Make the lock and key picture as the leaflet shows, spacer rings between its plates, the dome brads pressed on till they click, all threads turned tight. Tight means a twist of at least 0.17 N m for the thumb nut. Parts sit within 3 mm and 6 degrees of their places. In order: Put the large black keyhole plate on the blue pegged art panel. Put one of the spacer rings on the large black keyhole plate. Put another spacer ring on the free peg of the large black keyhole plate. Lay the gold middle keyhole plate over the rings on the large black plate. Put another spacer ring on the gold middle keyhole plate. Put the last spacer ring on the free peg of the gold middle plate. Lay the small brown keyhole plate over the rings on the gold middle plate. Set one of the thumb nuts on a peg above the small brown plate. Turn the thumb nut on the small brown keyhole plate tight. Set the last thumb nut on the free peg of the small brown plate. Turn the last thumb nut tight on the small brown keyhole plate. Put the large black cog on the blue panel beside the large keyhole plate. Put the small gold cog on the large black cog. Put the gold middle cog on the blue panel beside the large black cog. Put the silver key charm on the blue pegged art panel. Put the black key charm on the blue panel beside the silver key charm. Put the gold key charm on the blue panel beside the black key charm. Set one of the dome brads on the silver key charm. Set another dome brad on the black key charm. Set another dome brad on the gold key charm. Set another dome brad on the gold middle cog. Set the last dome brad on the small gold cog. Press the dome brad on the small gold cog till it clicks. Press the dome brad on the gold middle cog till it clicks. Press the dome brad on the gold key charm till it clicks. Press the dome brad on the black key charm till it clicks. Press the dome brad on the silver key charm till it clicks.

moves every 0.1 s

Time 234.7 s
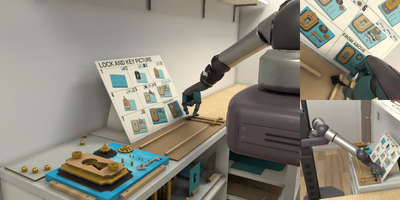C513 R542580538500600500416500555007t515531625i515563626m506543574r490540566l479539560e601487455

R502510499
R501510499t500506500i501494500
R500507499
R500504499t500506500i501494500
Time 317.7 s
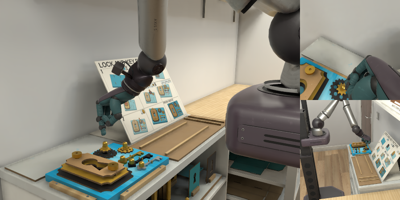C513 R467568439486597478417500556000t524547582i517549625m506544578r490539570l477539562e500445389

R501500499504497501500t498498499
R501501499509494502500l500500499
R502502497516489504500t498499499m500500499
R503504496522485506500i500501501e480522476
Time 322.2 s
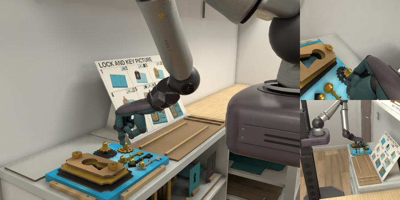C513 R481572430477597508408476531000t521544580i517548625m506543574r490540566l477539560e490458381

R502508473
R502508485
hold
hold
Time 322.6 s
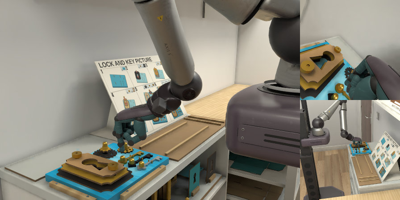C513 R481574424477597508408476531000t521544580i517548625m506543574r490540566l477539560e489459376

hold
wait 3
R501503501
R501506501
R501511500
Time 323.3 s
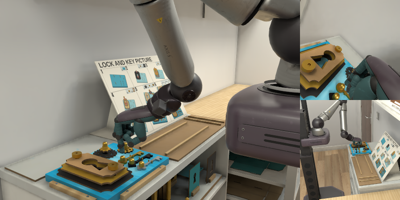C513 R481576424477597508408476530000t521544580i517548625m506543574r490540566l477539560e489460376

R501514500
R501516500
R502517500
R502516500
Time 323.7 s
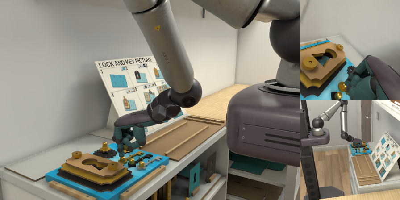C513 R480578424476597508408475531000t521544580i517547624m506543574r490540566l477539560e487464377

R503514499
R503506499i500500501
R503498499
R504492498
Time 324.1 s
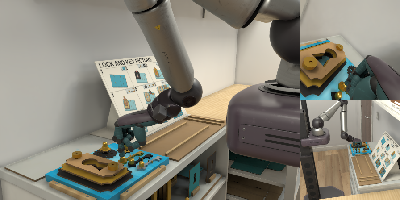C513 R481578424477597508408475531000t521544580i517547624m506543574r490540566l477539560e487464377

R506488497i500501500
R512487493
R518490490
R519497489
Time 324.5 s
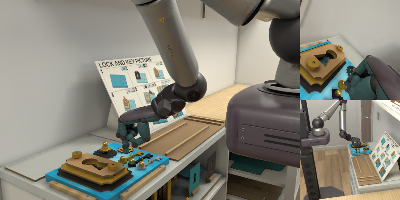C513 R484575422477597508408476531000t521544580i518546624m506543574r490540566l477539560e489460375

R516504490i500502501
R511511493
R506515497
R504517499
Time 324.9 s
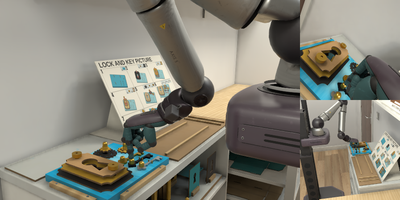C513 R487577420477597508408476531000t521544580i518548625m506543574r490540566l477539560e487464376

R502517500
R503516500i499500500
R502514500
R502506500
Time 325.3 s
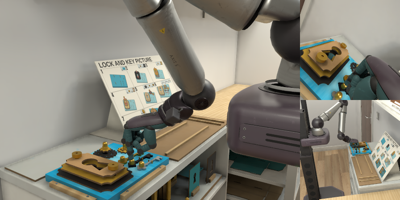C513 R487578420475597508408474531000t521544580i517547624m506543574r490540566l477539560e486466376

R503498500e504492501
R504492499
R506488498
R512488494
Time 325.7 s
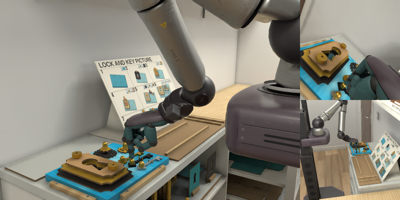C513 R488577420477597508408476531000t521544580i517548625m506543574r490540566l477539560e487463376

R518491490
R519498489
R516504490
R510510494
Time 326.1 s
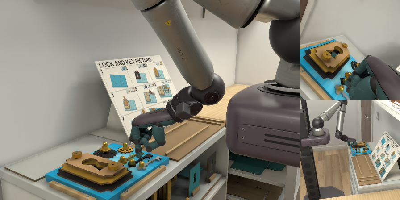C513 R493575416477597508408476531000t521544580i517548625m506543574r490540566l477539560e487463376

R507514497
R504518499e494515520
R502518500e499508531
R502516500e501505530
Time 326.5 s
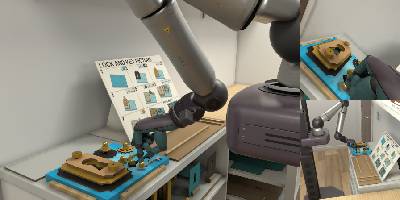C513 R493578416476597508408474531000t521544580i517548624m506543574r490540566l477539560e486467380

R502514499
R502506499
R502498499
R501492500
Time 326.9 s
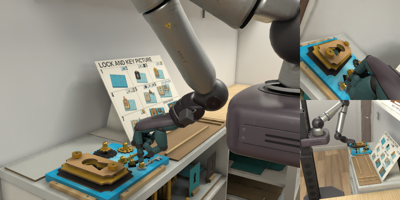C513 R494578416476597508408475531000t521544580i517548625m506543574r490540566l477539560e487464384

R501487500
R501487500i500499500
R502491500
hold
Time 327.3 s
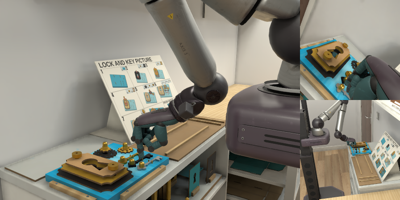C513 R494575416477597508408476531000t521544580i517547624m506543574r490540566l477539560e490459382

hold
hold
R501487500
R501474500
R501455500
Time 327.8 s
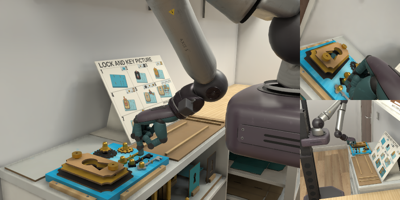C513 R493572416477597508408476530000t521544580i517547624m506543574r490540566l477539560e492455381

R502444500
R502445500
R502454500e565439485
R502471500
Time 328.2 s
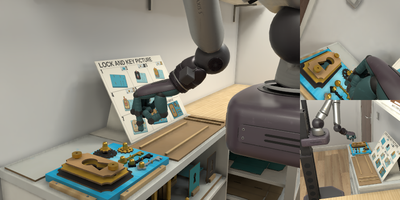C513 R494555415477597508408476530000t521544580i517547624m506543574r490540566l477539560e510434375

hold
hold
hold
hold
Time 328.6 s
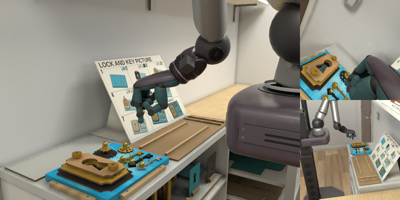C513 R494552416477597508408476531000t521544580i517547624m506543574r490540566l477539560e516429374

hold
Rt500500502i500503501m500500501
Rt499498518i499518504m499501512r500499505l500499501
Rt497481538i500538504m498512532r499502526l501497514
Rt495458540i502548500m498541546r497529551l499510538
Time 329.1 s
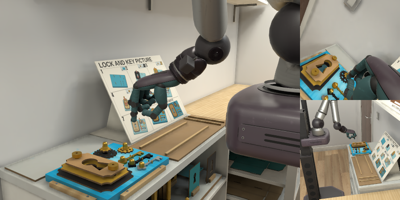C513 R494552416477597508408476531011t519536610i516575629m505549599r490538584l478536569e516429374

Rt495448523i504534497m499554537r497557549l495544546
Rt497463506i504522495m500544516r499556527l494566526
Rt499482499m500526502r500535505l496549505
Rt500493499m500512500r500517498l499525493
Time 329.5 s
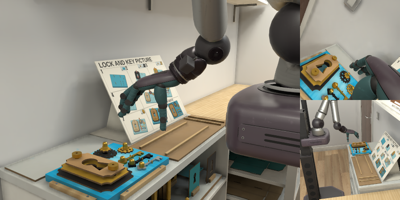C513 R494552416477597508408476530094t515491624i521600626m504600625r488597623l472596607e516429374

Rm500506500r500510498l500508496
Rl500505497
hold
hold
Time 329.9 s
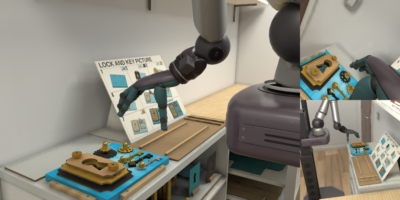C513 R493552416477597508408476531096t515488623i521602625m504606625r488606622l472602603e516429374

hold
hold
hold
hold
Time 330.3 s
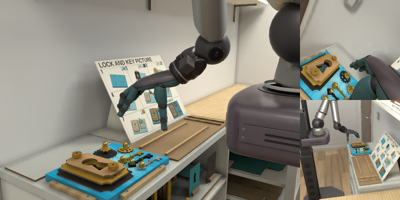C513 R494552416477597508408476531096t515488623i521602625m504606625r488607621l472602603e516429374

hold
hold
hold
hold
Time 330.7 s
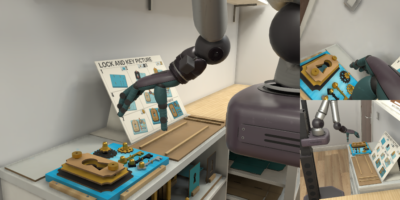C513 R494552416477597508408476531096t515488623i521602625m504606625r488607621l472602603e516429374

done
